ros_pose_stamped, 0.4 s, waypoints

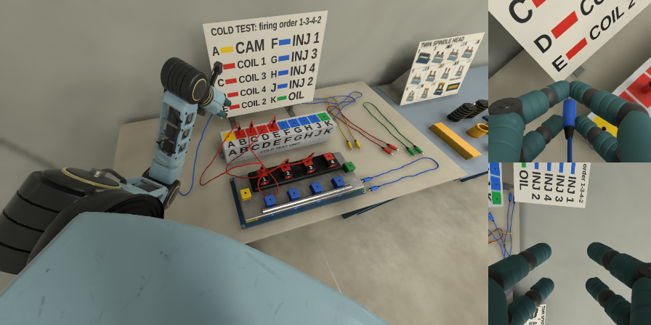R 510 -291 1237, 70 69 -21, 8 21 97, 30, tips 19 -23 131, 19 23 131, -19 23 131, -19 -23 131. L 482 287 1031, 62 12 -77, -2 -98 -18, 0, tips 19 5 130, 19 -6 130, -19 -12 131, -19 12 131. Base. Head 25 58. Camera 115 26 1391, 48 22 -85, 42 -91 0
right_pose: {position: {x: 0.5102, y: -0.2913, z: 1.2371}, orientation: {x: 0.268, y: 0.729, z: 0.569, w: 0.269}}
right_gripper: {position: 0.0304}
right_thumb: {thumb_x: 0.0186, thumb_y: -0.0234, thumb_z: 0.1309}
right_index: {index_x: 0.0186, index_y: 0.0231, index_z: 0.1312}
right_middle: {middle_x: -0.0186, middle_y: 0.0231, middle_z: 0.1312}
right_ring: {ring_x: -0.0186, ring_y: -0.0231, ring_z: 0.1312}
left_pose: {position: {x: 0.4824, y: 0.2874, z: 1.0310}, orientation: {x: -0.941, y: 0.041, z: -0.327, w: 0.080}}
left_gripper: {position: 0.0000}
left_thumb: {thumb_x: 0.0185, thumb_y: 0.0053, thumb_z: 0.1298}
left_index: {index_x: 0.0186, index_y: -0.0056, index_z: 0.1299}
left_middle: {middle_x: -0.0186, middle_y: -0.0124, middle_z: 0.1314}
left_ring: {ring_x: -0.0186, ring_y: 0.0119, ring_z: 0.1310}
base: {forward: 0.0000, left: 0.0000, turn_left: 0.000}
head: {pan: 0.430, tilt: 1.013}

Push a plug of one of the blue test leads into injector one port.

right_pose: {position: {x: 0.5099, y: -0.2888, z: 1.2379}, orientation: {x: 0.269, y: 0.731, z: 0.567, w: 0.268}}
right_gripper: {position: 0.0301}
right_thumb: {thumb_x: 0.0186, thumb_y: -0.0231, thumb_z: 0.1302}
right_index: {index_x: 0.0186, index_y: 0.0227, index_z: 0.1313}
right_middle: {middle_x: -0.0186, middle_y: 0.0227, middle_z: 0.1313}
right_ring: {ring_x: -0.0186, ring_y: -0.0227, ring_z: 0.1313}
left_pose: {position: {x: 0.4653, y: 0.2575, z: 1.0377}, orientation: {x: -0.959, y: 0.051, z: -0.268, w: 0.073}}
left_thumb: {thumb_x: 0.0185, thumb_y: -0.0037, thumb_z: 0.1257}
left_index: {index_x: 0.0186, index_y: 0.0091, index_z: 0.1219}
left_middle: {middle_x: -0.0186, middle_y: 0.0077, middle_z: 0.1217}
left_ring: {ring_x: -0.0186, ring_y: -0.0073, ring_z: 0.1221}
base: {forward: -0.0001, left: 0.0000, turn_left: 0.001}
